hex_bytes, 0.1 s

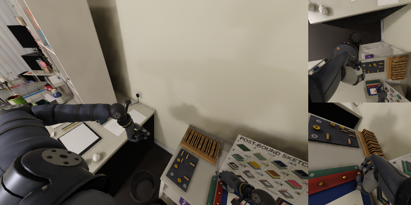R 399 764 163, 0 100 0, -25 0 97, 9, tips 17 29 107, 18 63 108, 6 45 65, -10 42 57, -22 41 52. L -42 504 324, 87 49 -10, 48 -87 -6, 17, tips 15 -31 125, 24 -62 126, 6 -63 125, -10 -40 66, -21 -39 60. Base. Camera 809, 0 64 77, 100 0 0

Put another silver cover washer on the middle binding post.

800800800800800800DF080080080080080080080080081A8007F3833800800800800800800800800800D41800800800800800800800800800800800800800800800800800800
